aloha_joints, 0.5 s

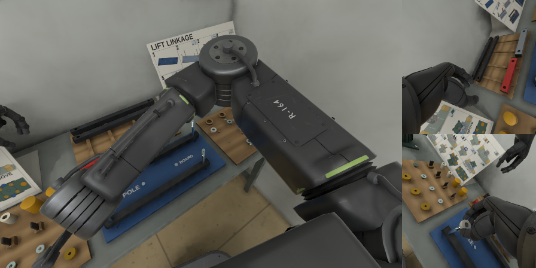R joints 98 -2 -101 120 54 -77 96, 325 157 129, 0 0 -100, 82 57 0, 17, tips 12 22 104, 20 51 105, 5 52 105, -8 36 48, -19 34 44. L joints 129 70 -123 112 88 -54 25, 516 290 223, 0 0 -100, -95 32 0, 27, tips 12 -19 105, 20 -59 105, 6 -59 106, -8 -34 55, -17 -32 50. Torso joints 655. Base. Head -20 50. Camera 126 -24 541, 60 -22 -76, -34 -94 0
[2.246, 1.224, -2.154, 1.963, 1.539, -0.940, 0.429, 0.33, 0.012, -0.019, 0.105, 0.020, -0.059, 0.105, 0.006, -0.059, 0.106, -0.008, -0.034, 0.055, -0.017, -0.032, 0.050, 1.718, -0.043, -1.757, 2.091, 0.934, -1.340, 1.669, 0.21, 0.012, 0.022, 0.104, 0.020, 0.051, 0.105, 0.005, 0.052, 0.105, -0.008, 0.036, 0.048, -0.019, 0.034, 0.044, 0.655, 0.000, 0.000, 0.000, -0.352, 0.869]

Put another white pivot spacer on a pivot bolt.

[2.251, 1.224, -2.151, 1.961, 1.544, -0.945, 0.427, 0.33, 0.012, -0.019, 0.105, 0.020, -0.059, 0.105, 0.006, -0.058, 0.106, -0.008, -0.034, 0.055, -0.017, -0.032, 0.050, 1.683, -0.039, -1.757, 2.091, 0.906, -1.358, 1.660, 0.02, 0.012, 0.030, 0.102, 0.020, 0.048, 0.104, 0.005, 0.047, 0.103, -0.008, 0.036, 0.047, -0.018, 0.034, 0.044, 0.652, 0.000, 0.000, 0.000, -0.351, 0.869]
